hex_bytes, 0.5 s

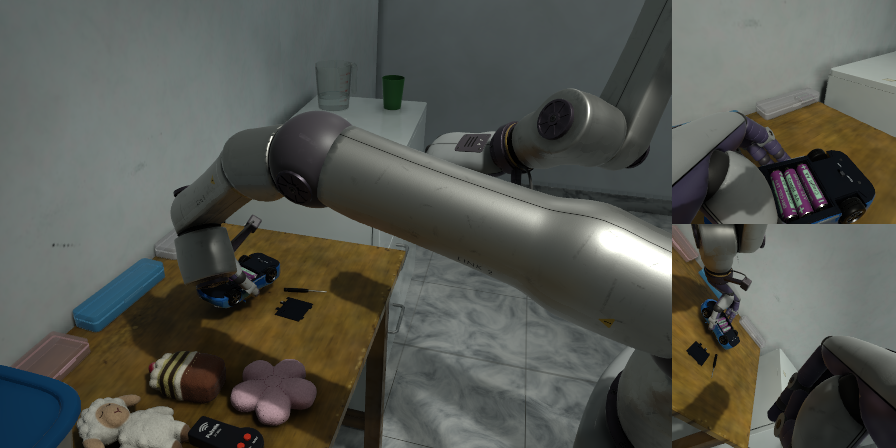R 157 358 739, 0 86 51, -84 -27 47, 0, tips 23 48 88, 22 52 137, 6 36 99, -11 30 88. L -184 561 836, 35 81 47, 77 3 -63, 66, tips 17 -7 137, 26 -89 138, 6 -89 138, -15 -88 133. Camera 612, 0 47 88, 100 0 0

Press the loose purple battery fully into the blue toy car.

800800800800800800FFF8008008008008008008008008008008008007E07FE83380D8007E68378008008008008008008008008007F28047FF
